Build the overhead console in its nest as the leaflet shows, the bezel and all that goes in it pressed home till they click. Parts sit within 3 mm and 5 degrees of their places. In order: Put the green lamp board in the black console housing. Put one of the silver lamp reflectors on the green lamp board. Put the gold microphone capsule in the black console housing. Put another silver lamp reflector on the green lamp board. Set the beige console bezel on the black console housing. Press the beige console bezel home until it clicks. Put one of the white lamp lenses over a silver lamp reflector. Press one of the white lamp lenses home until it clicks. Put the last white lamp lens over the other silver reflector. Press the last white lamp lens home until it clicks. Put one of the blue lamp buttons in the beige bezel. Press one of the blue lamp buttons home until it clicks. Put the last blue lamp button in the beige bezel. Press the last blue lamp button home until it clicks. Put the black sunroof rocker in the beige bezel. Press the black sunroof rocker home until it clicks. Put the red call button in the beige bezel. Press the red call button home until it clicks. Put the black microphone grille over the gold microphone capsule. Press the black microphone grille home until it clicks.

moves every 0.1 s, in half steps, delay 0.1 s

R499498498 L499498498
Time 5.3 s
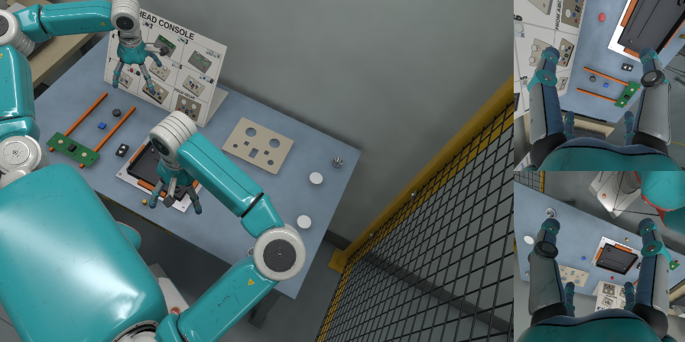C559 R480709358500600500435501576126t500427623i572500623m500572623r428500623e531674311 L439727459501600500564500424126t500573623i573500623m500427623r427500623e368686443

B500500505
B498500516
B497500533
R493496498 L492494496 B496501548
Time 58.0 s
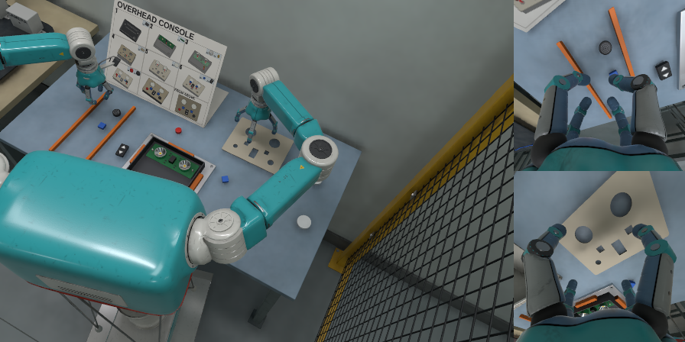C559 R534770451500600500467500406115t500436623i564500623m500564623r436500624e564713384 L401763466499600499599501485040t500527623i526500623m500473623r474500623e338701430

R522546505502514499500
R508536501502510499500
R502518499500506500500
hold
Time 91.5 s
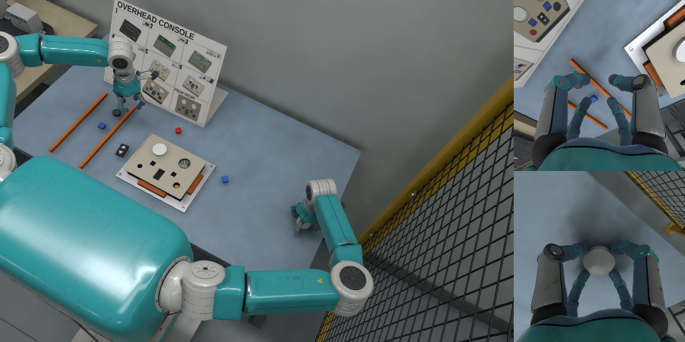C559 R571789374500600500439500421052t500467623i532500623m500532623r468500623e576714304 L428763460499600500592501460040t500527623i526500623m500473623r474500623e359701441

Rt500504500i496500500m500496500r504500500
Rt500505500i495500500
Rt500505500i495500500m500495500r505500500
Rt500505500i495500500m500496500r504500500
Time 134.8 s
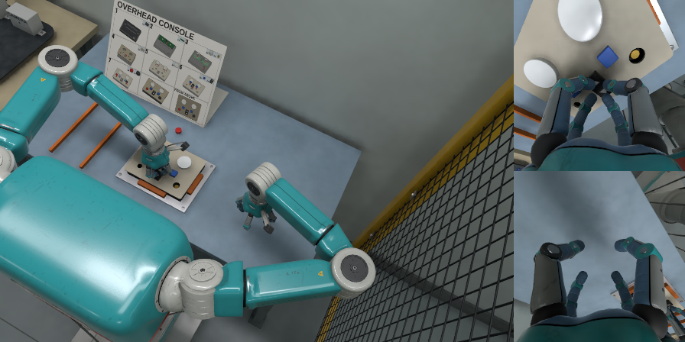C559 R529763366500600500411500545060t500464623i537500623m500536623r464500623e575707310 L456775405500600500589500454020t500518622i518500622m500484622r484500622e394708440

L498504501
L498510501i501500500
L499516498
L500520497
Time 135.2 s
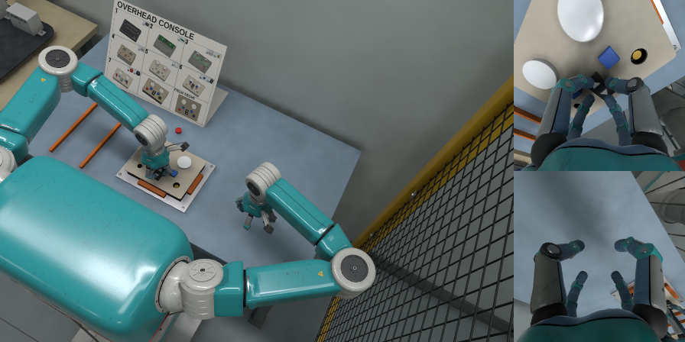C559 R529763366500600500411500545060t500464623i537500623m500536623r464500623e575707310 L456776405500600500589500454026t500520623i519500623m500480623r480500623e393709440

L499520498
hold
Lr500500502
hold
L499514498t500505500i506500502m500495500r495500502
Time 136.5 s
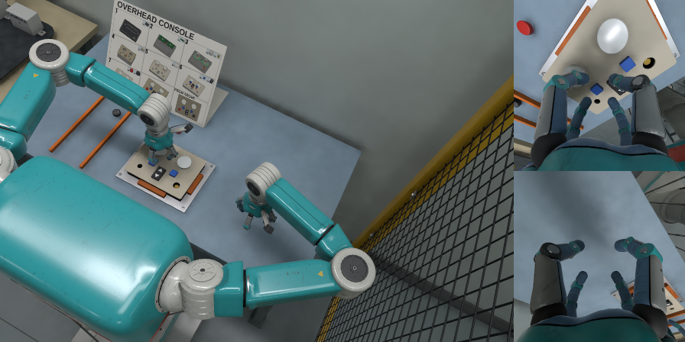C559 R529763367500600500411500545060t500464623i537500623m500536623r464500623e575707310 L459766421500600500589500454040t500527623i528500623m500473623r472500624e390704441

L517496592
L517500592
L517506589
L516514584
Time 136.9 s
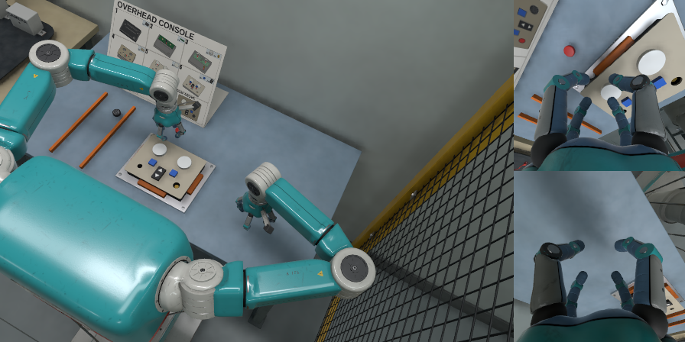C559 R529763366500600500411500545060t500464623i537500623m500536623r464500623e575707310 L463767441500600500589500454040t500527623i527500623m500473623r473500623e390706441

L514530568
L508542552
L504542527
L503534510
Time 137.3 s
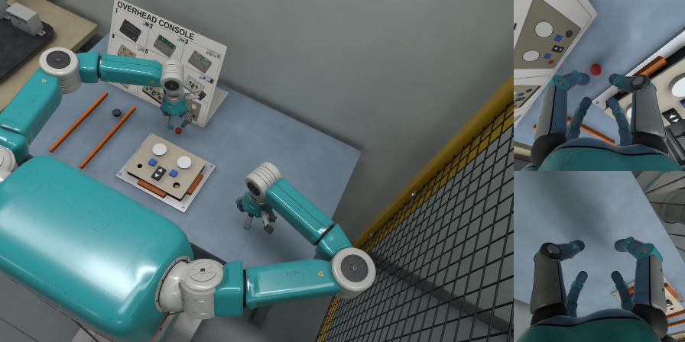C559 R529763367500600500411500545060t500464623i537500623m500536623r464500623e575707310 L465775453500600500589500454040t500527623i527500623m500473623r473500623e394711440

L500518500
L499504498
hold
hold
L501516502t500495500i496500500m500504500r505500500
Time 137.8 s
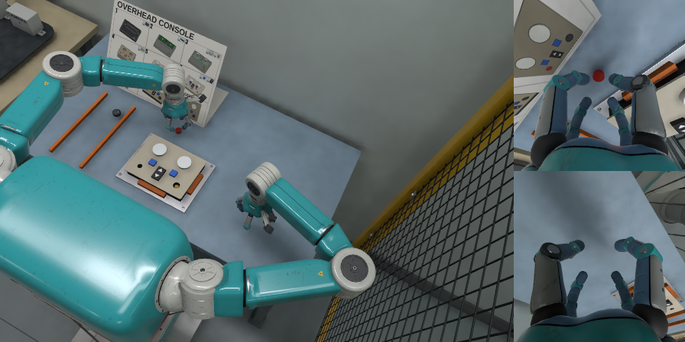C559 R529763366500600500411500545060t500464623i537500623m500536623r464500623e575707310 L465778454500600501589500454040t500527623i527500623m500473623r473500623e395713440

L504536505m500505500
L502540503i495500500
L501532502t500496499i496500499m500504499r505500499
L499522498t500492497i490500496m500510496r510500496
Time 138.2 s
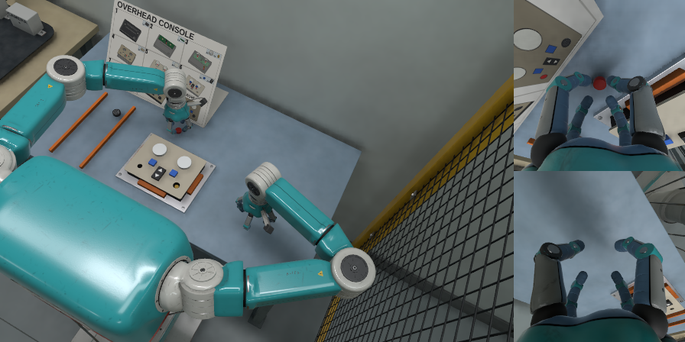C559 R529763367500600500411500545060t500464623i537500623m500536623r464500623e575707310 L466785455500600500589500454031t500522623i523500623m500478623r478500623e396717439

L499514498t500500499i499500500m500500501r501500500
Lt500502501m500498501r498500501
Lr495500502
Lt500498501i498500501m500503500r502500501
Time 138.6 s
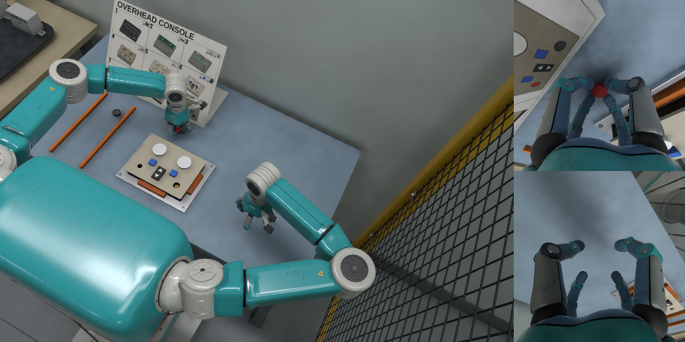C559 R529763366500600500411500545060t500464623i537500623m500536623r464500623e575707310 L466788455500600501589500454027t500521623i520500622m500480623r480500623e397719439

Lt500495500r504500500
Lt500495500i496500500m500505500r505500500
Lt500495500i495500500m500504500r505500500
Lt500495500i495500500m500504500r505500500
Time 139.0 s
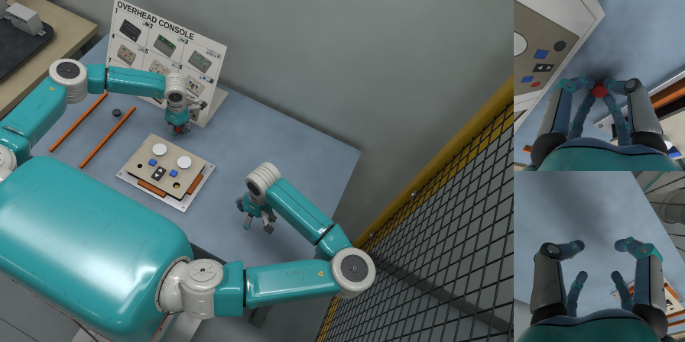C559 R529763366500600500411500545060t500464623i537500623m500536623r464500623e575707310 L466788455500600501589500454020t500516623i518500623m500483623r483500623e396718439

Lt500499500i495500500m500501500r506500500
Lt500497498i496500498m500504498r505500498
Lt500492495i489500494m500512494r512500493
Lt500486493i482500490m500519490r519500489
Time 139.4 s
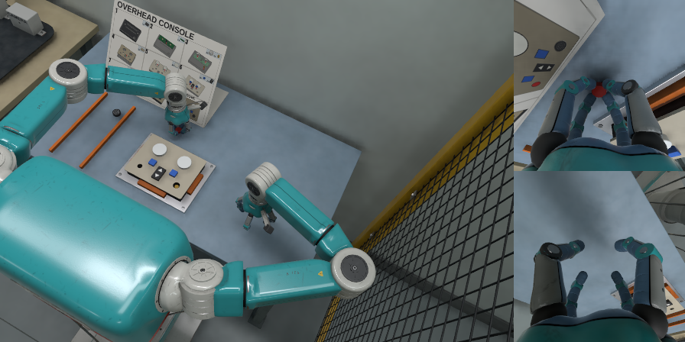C559 R529763366500600500411500545060t500464623i537500623m500536623r464500623e575707310 L466788455500600501589500454017t500515623i516500624m500484623r485500624e396718439

Lt500486493i481500489m500520489r520500488
hold
hold
L500482497
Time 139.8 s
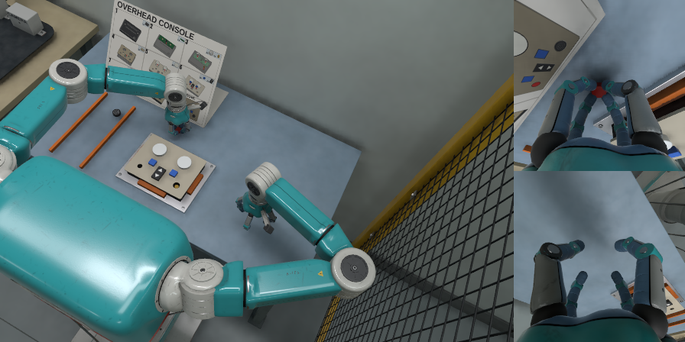C559 R529763366500600500411500545060t500464623i537500623m500536623r464500623e575707310 L466788455500600501589500454015t500514623i515500623m500485623r486500623e396718439

L500466497
L499442498
L499432498
L499450498
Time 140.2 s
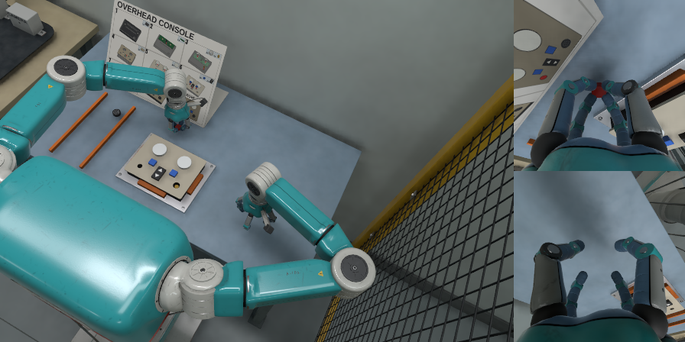C559 R529763366500600500411500545060t500464623i537500623m500536623r464500623e575707310 L466779455500600501589500454015t500514623i515500623m500485623r486500623e395713440

hold
hold
hold
hold
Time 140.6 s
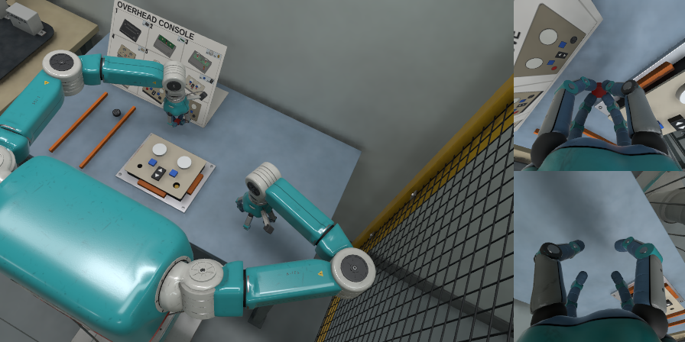C559 R529763366500600500411500545060t500464623i537500623m500536623r464500623e575707310 L466776455500600501589500454015t500514623i515500623m500485623r486500623e395712440

L495476491
L489454480
L475450459
L462462436
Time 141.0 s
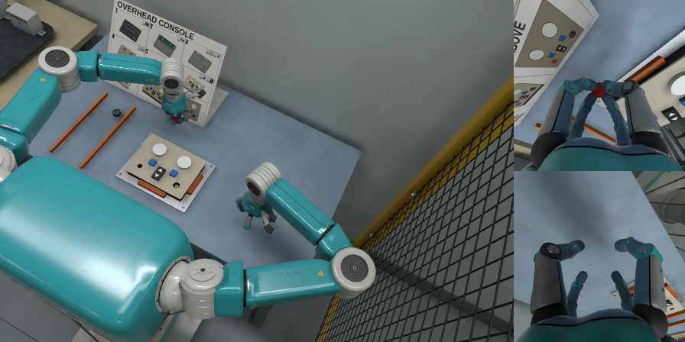C559 R529763366500600500411500545060t500464623i537500623m500536623r464500623e575707310 L463769450500600501589500454015t500514623i515500623m500485623r486500623e391707441

L454476424
L452488418e455480505
L452496418
L451498419
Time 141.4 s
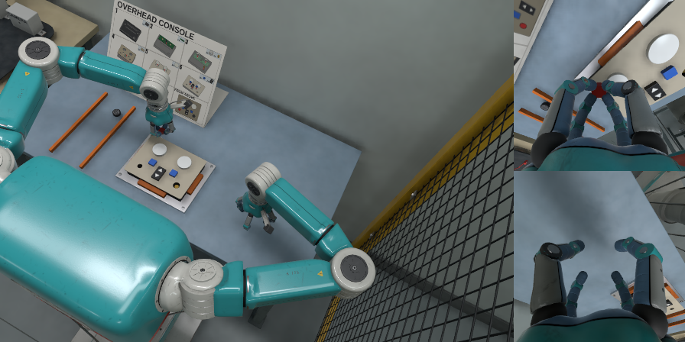C559 R529764366500600500411500545060t500464623i537500623m500536623r464500623e575707310 L453766433500600501589500454015t500514623i515500623m500485623r486500623e381703442

L452500421
L453506422
L461516432
L468526444
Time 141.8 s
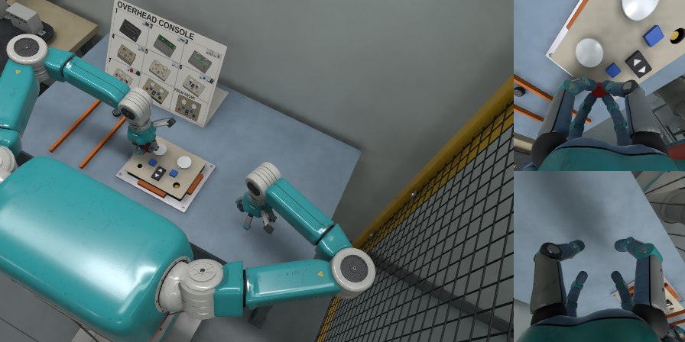C559 R529763366500600500411500545060t500464623i537500623m500536623r464500623e575707310 L443768416500600501589500454015t500514623i515500623m500485623r486500623e376703442

L478532463
L488530482
L495518494
hold
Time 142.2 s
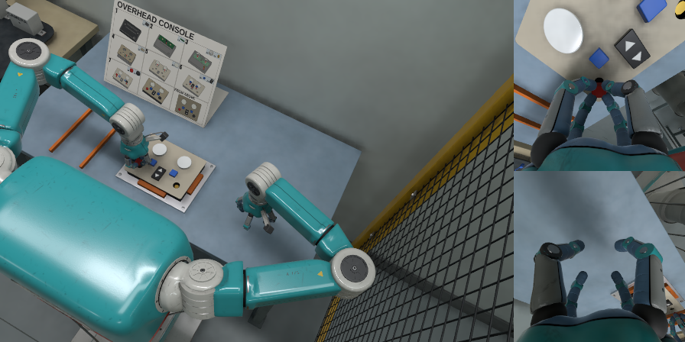C559 R529763366500600500411500545060t500464623i537500623m500536623r464500623e575707310 L440774411500600500589500454015t500514623i515500623m500485623r486500623e376707443

hold
hold
L503504500
L503510500
L500510500
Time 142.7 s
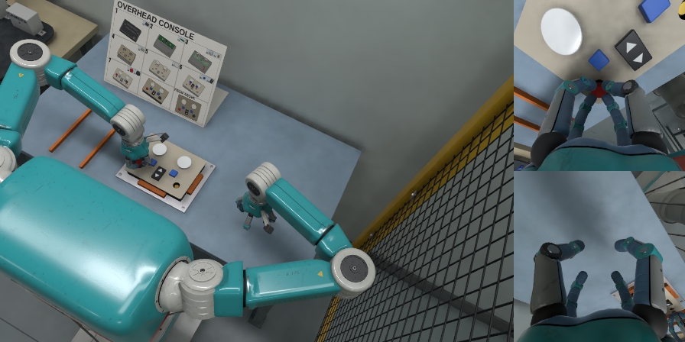C559 R529763366500600500411500545060t500464623i537500623m500536623r464500623e575707310 L440776412500600500589500454015t500514623i515500623m500485623r486500623e376708443

L499508498
L499508498
L499508498
hold
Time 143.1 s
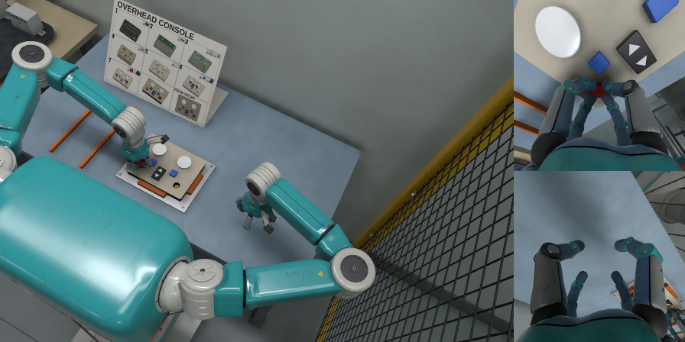C559 R529763366500600500411500545060t500464623i537500623m500536623r464500623e575707310 L440778412500600500589500454015t500514623i514500623m500485623r486500623e376709443

hold
hold
hold
Lt500494497i490500496m500510496r510500495
Lt500499500i499500500m500501500r501500500
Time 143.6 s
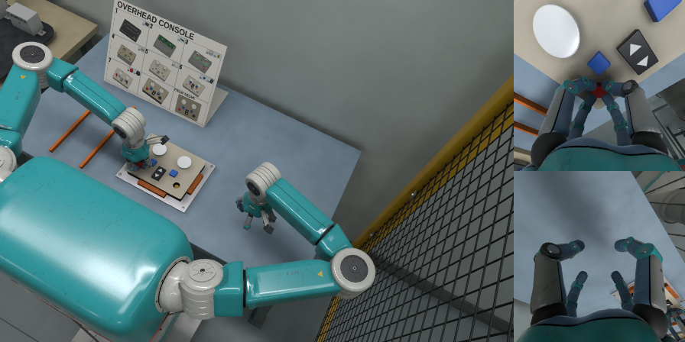C559 R529763366500600500411500545060t500464623i537500623m500536623r464500623e575707310 L440778412500600500589500454015t500514623i515500623m500485623r486500623e376710443

Lt500501500i501500500m500499500r499500500
Lt500503500i502500500m500498500r498500500
Lt500504499i503500499m500497499r497500499
Li504500499m500496499r496500499
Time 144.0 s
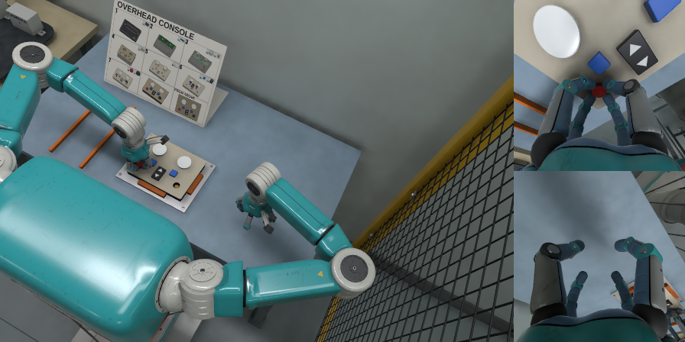C559 R529763366500600500411500545060t500464623i537500623m500536623r464500623e575707310 L440778412500600500589500454021t500517623i517500623m500482623r483500623e376710443

Li502500500
Lt500502500i502500500m500498500r497500500
hold
Li501500500
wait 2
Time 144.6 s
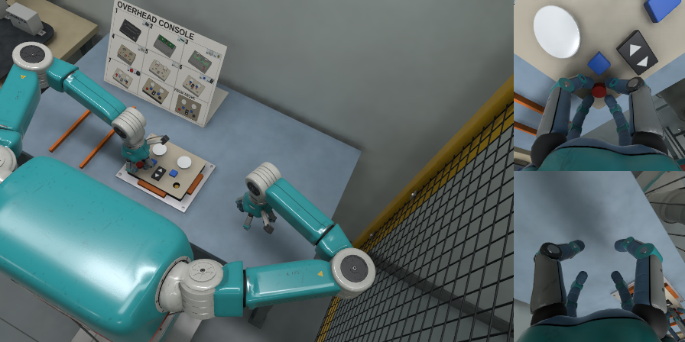C559 R529763366500600500411500545060t500464623i537500623m500536623r464500623e575707310 L440778412500600500589500454027t500520623i520500623m500480623r479500623e376710443

L500484500
L500474500t500497500i497500500m500503500r504500500
L499480498t500489500i489500500m500511500r512500500
Lr511500500
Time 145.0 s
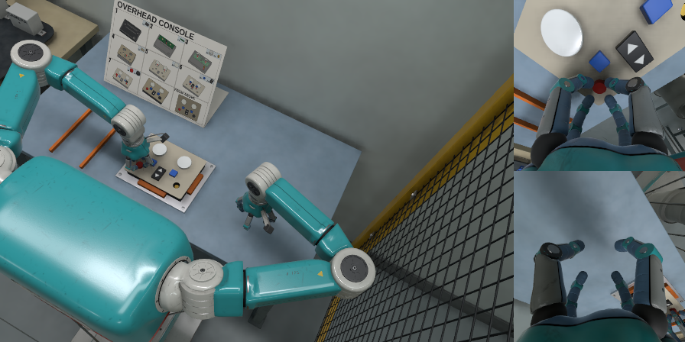C559 R529763366500600500411500545060t500464623i537500623m500536623r464500623e575707310 L440775412500600501589500454021t500517623i517500623m500482623r483500623e376708443

Lt500497499i495500498m500505498r505500498
Lt500498500i497500500m500502500r503500500
Lt500498499i496500499m500503499r505500498
Lt500492496i489500495m500511495r512500494
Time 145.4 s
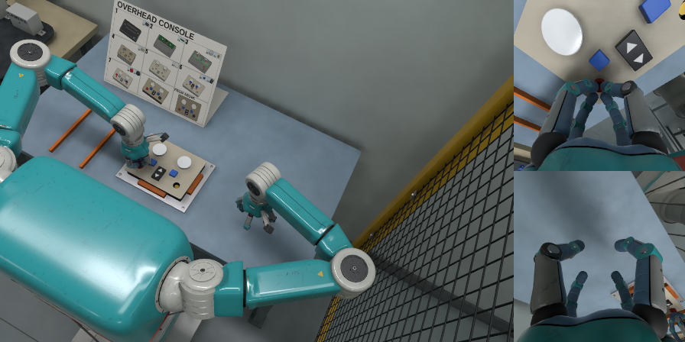C559 R529763366500600500411500545060t500464623i537500623m500536623r464500623e575707310 L440775412500600500589500454008t500511623i510500623m500489622r490500623e376708443

Lt500501500i499500500m500500501r501500500
Lt500497498i495500497m500505497r505500497
Lt500501502i502500502m500499502r498500502
Lt500499500i498500499m500503499r502500499
Lr502500499
Li498500499m500502499r502500499
Lt500494497i492500496m500509495r508500496
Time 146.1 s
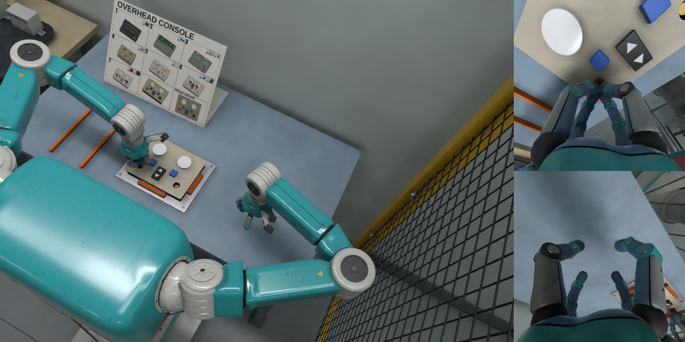C559 R529763366500600500411500545060t500464623i537500623m500536623r464500623e575707310 L440775412500600500589500454004t500509622i507500622m500492622r493500622e376708443

Lt500498499i497500499m500503498r503500499
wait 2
L500502500m500503499
L500510500
L499514498
L499514498
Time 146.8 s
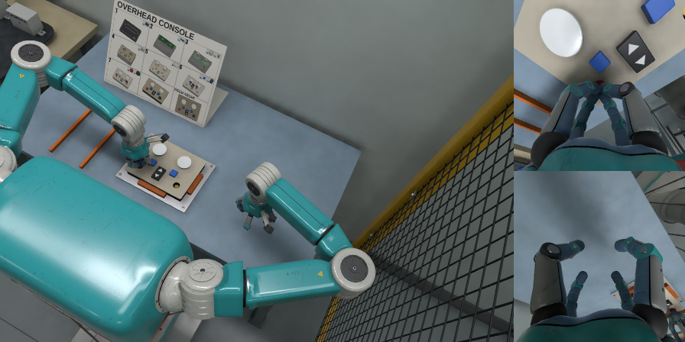C559 R529763366500600500411500545060t500464623i537500623m500536623r464500623e575707310 L440777412500600500589500454004t500509622i507500622m500491622r493500622e376709443

L499512498t500495498i492500496m500508496r508500496
Lt500491495i487500492m500514492r513500492
Lt500490494i486500491m500515491r514500491
Lt500491495i488500492m500514492r512500492
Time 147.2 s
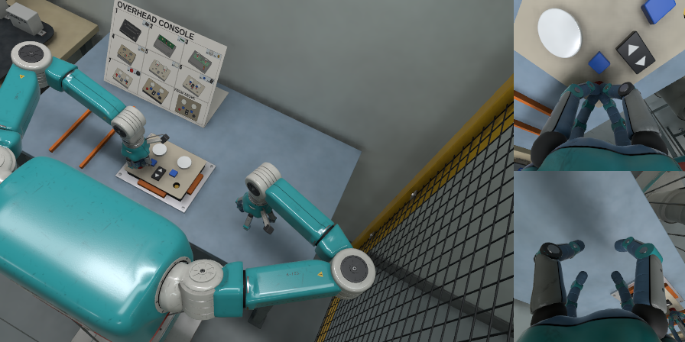C559 R529763366500600500411500545060t500464623i537500623m500536623r464500623e575707310 L441777412500600501589500454001t500507621i505500621m500493621r495500621e376709443

L497508500t500492496m500513493
L497496500t500499499i497500497m500505497r503500497
L496480501t500512501i512500501m500489501r488500501
L492460509500508500500t500521502i522500502m500479502r477500502
L486450521500516500500t500519502i522500503m500479502r478500503e475462497
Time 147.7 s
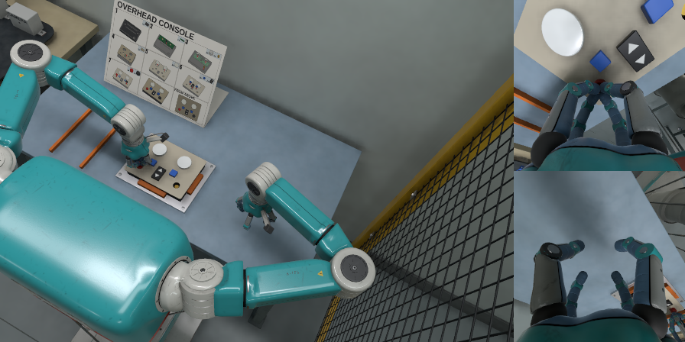C559 R529763367500600500411500545060t500464623i537500623m500536623r464500623e575707311 L440773413500600500588500452019t500518622i514500621m500485622r486500621e375707443

L473456550500522500500t500512501
L459468574500526500500
L453480586500528500500i503500500r497500500
L452490587500528500500m500499500
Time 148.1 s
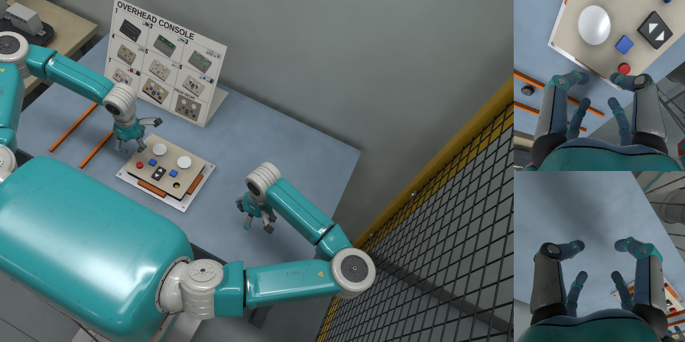C559 R529763367500600500411500545060t500464623i537500623m500536623r464500623e575707310 L432766427500600500577500437045t500530623i529500623m500471623r471500623e362701441

L452496587498528501500
L451498590500530500500
L451500590500530500500
L451500590500530500500
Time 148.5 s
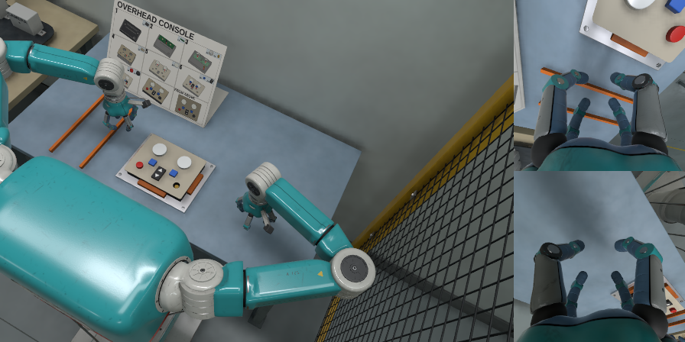C559 R529763366500600500411500545060t500464623i537500623m500536623r464500623e575707310 L422766447500600500562500422046t500530623i529500623m500470623r470500623e350702439

L452504587500528500500
L454512583500528500500e479504493
L462528568500530500500
L472540551503528500500
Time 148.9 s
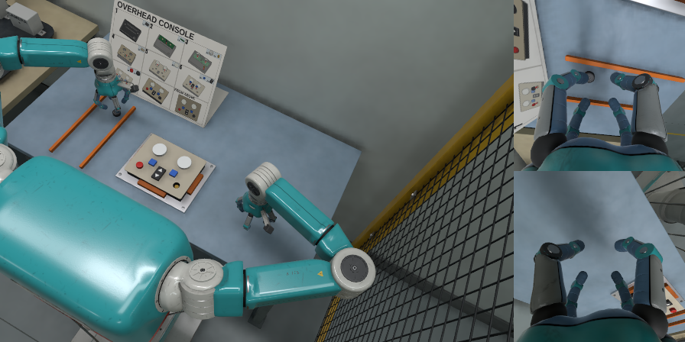C559 R529763366500600500411500545060t500464623i537500623m500536623r464500623e575707310 L412769465500600499544499410046t500530623i529500623m500470623r470500623e346704437

L484544528503524500500
L493536511500518500500
L498520501500510500500
hold
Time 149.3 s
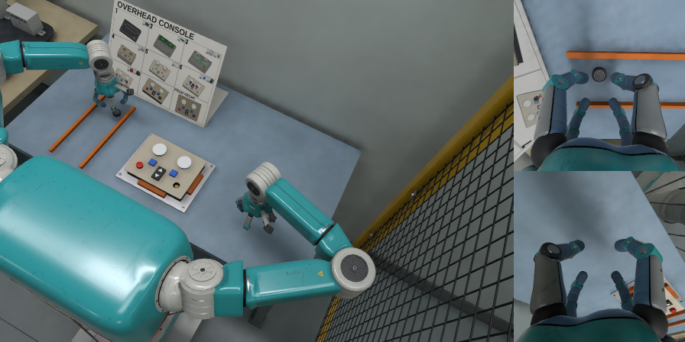C559 R529763366500600500411500545060t500464623i537500623m500536623r464500623e575707310 L410778469500600500531500405046t500530623i529500623m500470623r470500623e346708438

L499498498
L499498498
L499502498t500496500i497500500m500504500r503500500
L499518498t500495498i494500498m500506498r506500498
L499536498t500497500i497500500m500503500r503500500
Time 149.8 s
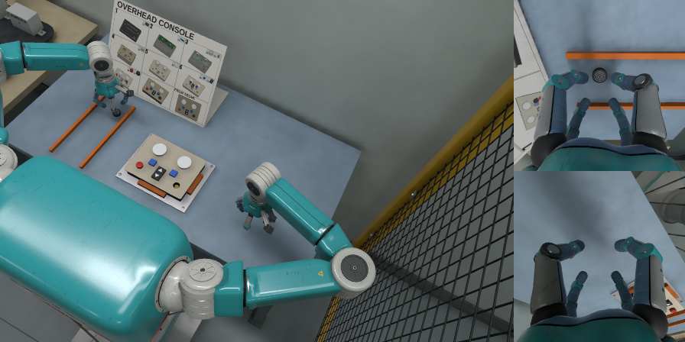C559 R529763366500600500411500545060t500464623i537500623m500536623r464500623e575707310 L410779469500600500531500405042t500528623i528500623m500472623r472500623e347709438

L500540500t500496499i493500498m500506498r506500498
L500534500t500501501i501500501m500499501r499500501
L500522497r499500501
L500512497r498500501
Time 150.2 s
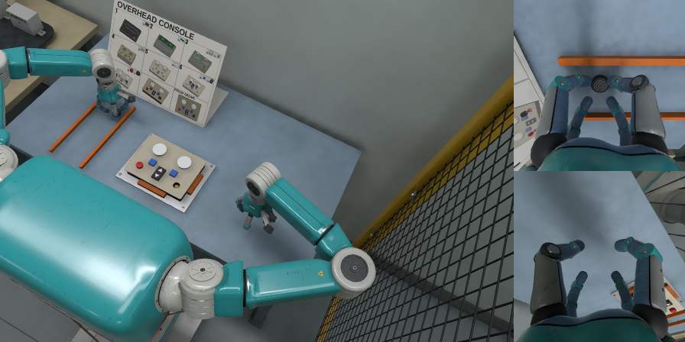C559 R529763366500600500411500545060t500464623i537500623m500536623r464500623e575707310 L410787470500600500531500405036t500525623i524500623m500476622r475500622e348713438

hold
hold
Lt500496500i496500500m500504500r504500500
Lt500495500i495500500m500505500r505500500
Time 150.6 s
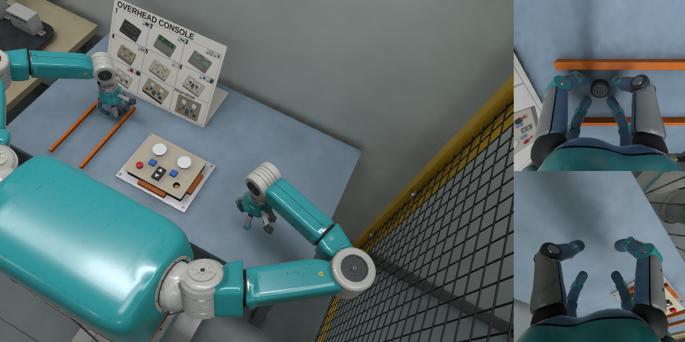C559 R529763366500600500411500545060t500464623i537500623m500536623r464500623e575707310 L410788469500600500531500405038t500526623i526500623m500474623r475500623e348713439

Lt500495500i495500500m500505500r505500500
Lt500495500i494500500m500505500r505500500
Lt500495500i495500500m500505500r505500500
Lt500495500i494500500m500506500r505500500
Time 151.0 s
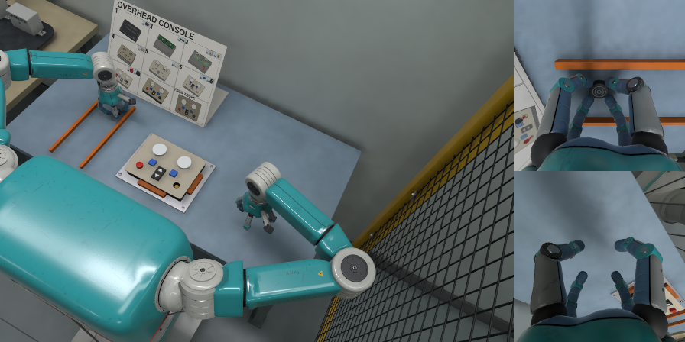C559 R529763366500600500411500545060t500464623i537500623m500536623r464500623e575707310 L410788469500600500531500405025t500519623i519500624m500480623r480500623e348713439

Li496500500m500506500r506500500
Lt500495497i492500496m500508496r507500496
Lt500490494i485500492m500515492r515500492
Lt500486492i479500488m500520488r520500488
L499498498i480500489
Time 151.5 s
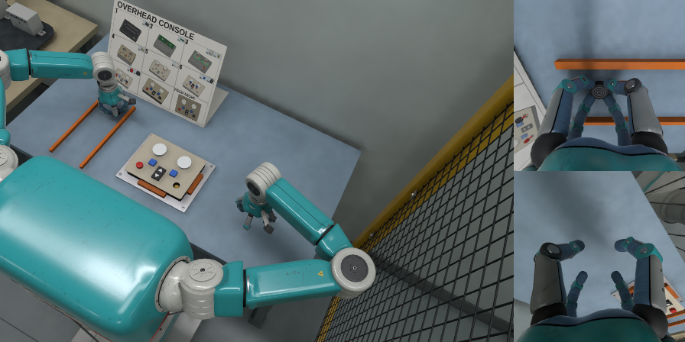C559 R529763366500600500411500545060t500464623i537500623m500536623r464500623e575707310 L410788469500600500531500405022t500517623i518500623m500482623r482500623e348713439

Lr519500490
hold
hold
L499482498
L499464498
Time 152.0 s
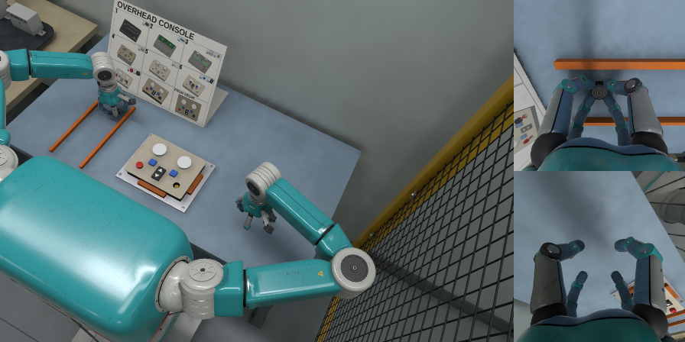C559 R529763366500600500411500545060t500464623i537500623m500536623r464500623e575707310 L410788469500600500531500405021t500517623i517500623m500483623r483500623e348712438

L499442498
L500432497
L502452499
hold
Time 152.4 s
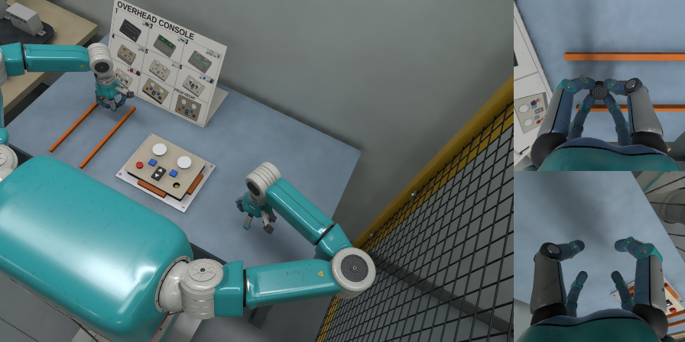C559 R529763366500600500411500545060t500464623i537500623m500536623r464500623e575707310 L410776469500600500531500405021t500517623i517500623m500483623r483500623e346707438

L499498498
hold
hold
hold
L505472491500506500500
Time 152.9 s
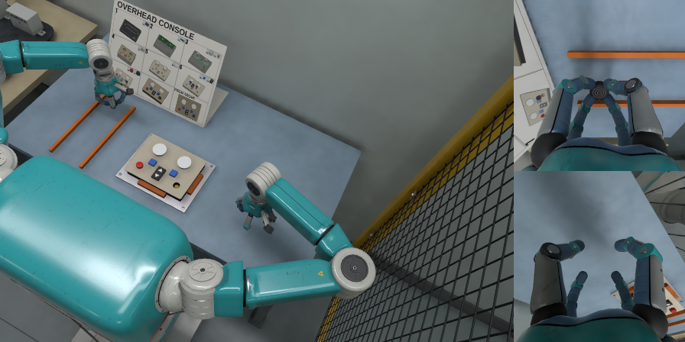C559 R529763366500600500411500545060t500464623i537500623m500536623r464500623e575707310 L410776469500600500531500405021t500517623i517500623m500483623r483500623e346707438

L517450479500510500500
L538450454500514500500e515474503
L555464431500516500500e529478508
L566478419500516500500
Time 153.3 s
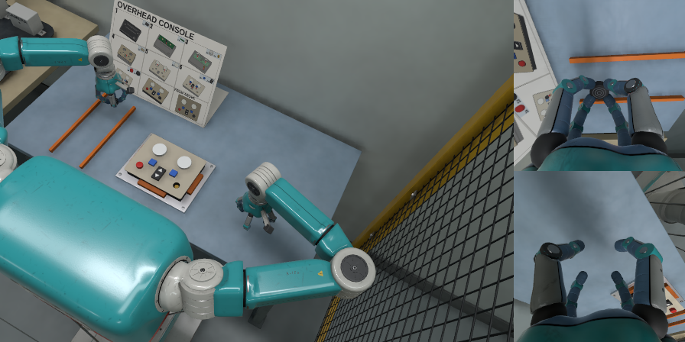C559 R529763366500600500411500545060t500464623i537500623m500536623r464500623e575707311 L416768462500600500523500403021t500517623i517500623m500483623r483500623e349702438

L568490415500516500500
L568496415500516500500
L568498415500516500500
L569498417499516498500
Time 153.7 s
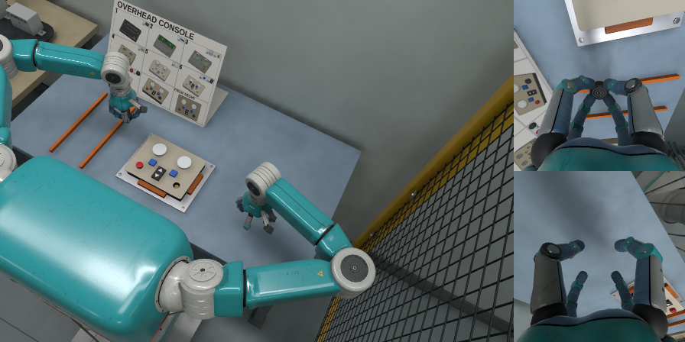C559 R529763366500600500411500545060t500464623i537500623m500536623r464500623e575707310 L431766444500600500511500401021t500517623i517500623m500483623r483500623e361703441

L568498415499516498500
L568496415500518500500
L569496417500518500500
L568498415500516500500e592496493
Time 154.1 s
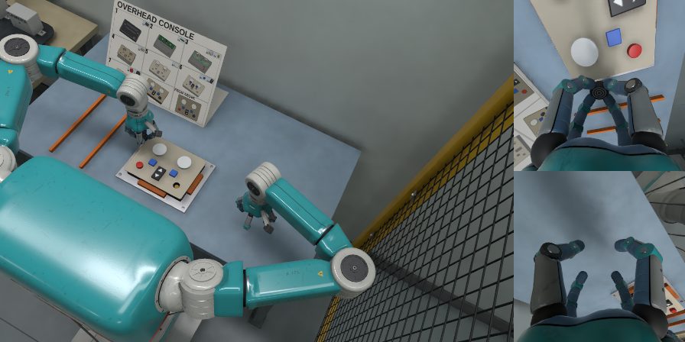C559 R529763366500600500411500545060t500464623i537500623m500536623r464500623e575707310 L446766426500600500498500400021t500517623i517500623m500483623r483500623e378704442

L568498415499516498500
L568500415499516498500
L568504418500516500500
L559514427500516500500
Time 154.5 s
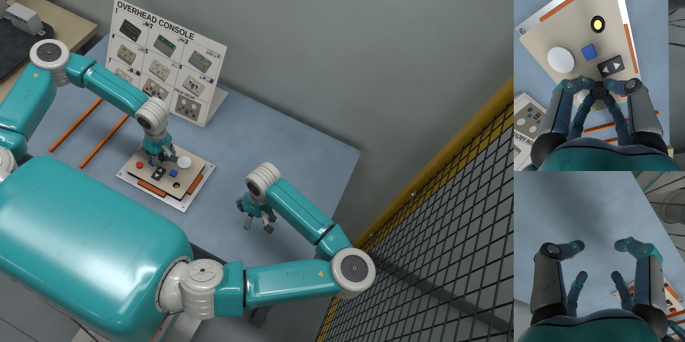C559 R529763366500600500411500545060t500464623i537500623m500536623r464500623e575707311 L461766407500600500486500401021t500517623i517500623m500483623r483500623e399704438

L545526441500516500500
L527534463500514497500
L513534482500510497500
L505520493500506500500
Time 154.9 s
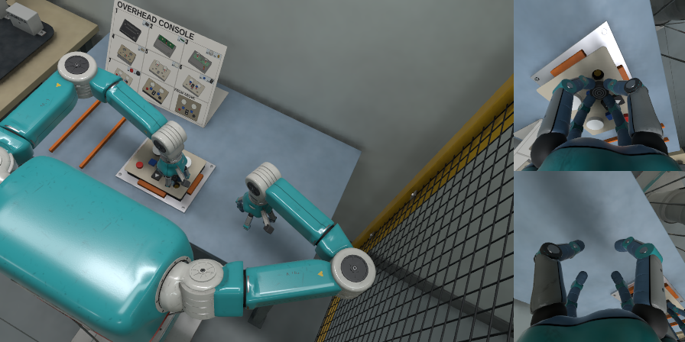C559 R529763366500600500411500545060t500464623i537500623m500536623r464500623e575707311 L470773396500600500475500403021t500517623i517500623m500483623r483500623e409709434

hold
hold
hold
L499504498
